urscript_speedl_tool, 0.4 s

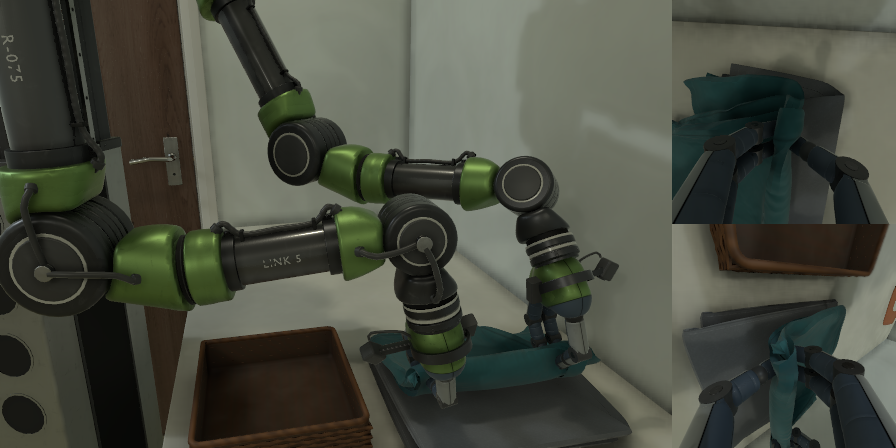R 112 376 569, 7 80 59, -27 -55 79, 3, tips 0 -10 142, 12 10 144, -12 10 145. L 293 374 604, 15 98 14, 20 11 -97, 3, tips 0 9 142, 12 -11 145, -12 -10 145. Base. Camera 469, -1 28 96, 100 3 0

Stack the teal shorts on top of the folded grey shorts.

speedl(in_tool([0.006, -0.056, -0.003, 0.03, 0.04, 0.03]), a=5) # right
rq_move(254) # right
set_thumb([0.000, 0.000, 0.000]) # right
set_index([0.000, 0.000, 0.000]) # right
set_middle([0.000, 0.000, 0.000]) # right
speedl(in_tool([-0.006, 0.051, 0.023, 0.09, 0.01, -0.01]), a=5) # left
rq_move(255) # left
set_thumb([0.000, 0.000, 0.000]) # left
set_index([0.000, 0.000, 0.000]) # left
set_middle([0.000, 0.000, 0.000]) # left
set_base([0.000, 0.000, 0.000])
